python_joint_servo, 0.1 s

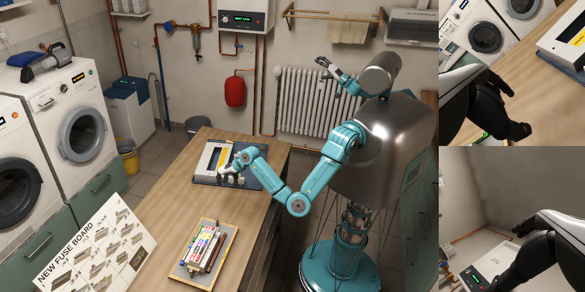R joints 38 61 -35 135 -29 -50 63, 529 -257 1294, 97 -12 -22, 25 32 91, 96, tips 15 -12 123, 21 106 124, 4 106 125. L joints 2 39 26 112 25 -88 26, 403 534 991, 0 1 -100, -81 -59 0, 36, tips 15 -12 124, 15 -82 125, 6 -43 74. Torso joints 387. Base. Camera -467 1245 2014, 64 -50 -58, -63 -78 -3
right.servo_j([0.660, 1.070, -0.606, 2.363, -0.505, -0.869, 1.096])
right.gripper.move(0.096)
right.move_thumb(0.015, -0.012, 0.123)
right.move_index(0.021, 0.106, 0.124)
right.move_middle(0.004, 0.106, 0.125)
left.servo_j([0.038, 0.683, 0.454, 1.950, 0.431, -1.539, 0.445])
left.gripper.move(0.036)
left.move_thumb(0.015, -0.012, 0.124)
left.move_index(0.015, -0.082, 0.125)
left.move_middle(0.006, -0.043, 0.074)
torso.move(0.387)
base.move(0.000, 0.000, 0.000)

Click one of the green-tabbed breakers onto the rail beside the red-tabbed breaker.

right.servo_j([0.659, 1.071, -0.605, 2.362, -0.506, -0.866, 1.099])
left.servo_j([0.153, 0.633, 0.275, 1.967, 0.316, -1.595, 0.562])
left.move_index(0.016, -0.082, 0.125)
